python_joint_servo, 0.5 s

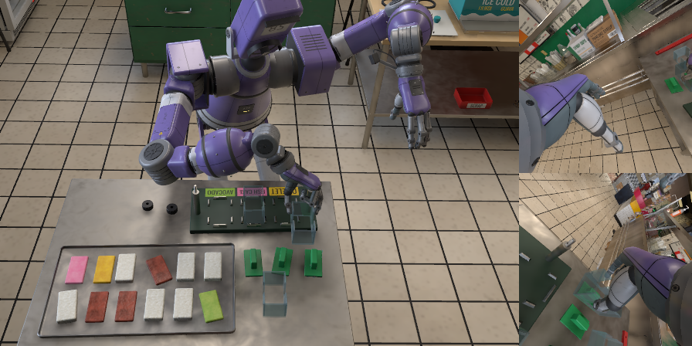R joints 113 27 -64 105 68 -74 -8, 553 22 959, 35 -10 -93, 27 96 0, 35, tips 15 12 124, 15 79 125, 6 44 62, -10 44 55. L joints 20 123 39 105 107 -70 35, 500 294 1133, 0 0 -100, -100 0 0, 96, tips 15 12 123, 21 -106 124, 4 -106 125, -13 -107 122. Torso joints 316. Base. Camera 1426 -369 2019, -68 21 -70, 27 96 3
right.servo_j([1.967, 0.478, -1.120, 1.831, 1.188, -1.294, -0.144])
right.gripper.move(0.035)
right.move_thumb(0.015, 0.012, 0.124)
right.move_index(0.015, 0.079, 0.125)
right.move_middle(0.006, 0.044, 0.062)
right.move_ring(-0.010, 0.044, 0.055)
left.servo_j([0.353, 2.145, 0.681, 1.825, 1.861, -1.222, 0.616])
left.gripper.move(0.096)
left.move_thumb(0.015, 0.012, 0.123)
left.move_index(0.021, -0.106, 0.124)
left.move_middle(0.004, -0.106, 0.125)
left.move_ring(-0.013, -0.107, 0.122)
torso.move(0.316)
base.move(0.000, 0.000, 0.000)

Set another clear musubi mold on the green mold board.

right.servo_j([1.969, 0.554, -1.098, 2.260, 1.183, -1.418, 0.158])
right.gripper.move(0.019)
right.move_thumb(0.016, 0.027, 0.123)
right.move_index(0.016, 0.063, 0.123)
right.move_ring(-0.010, 0.043, 0.056)
left.servo_j([0.352, 2.146, 0.680, 1.826, 1.859, -1.221, 0.617])
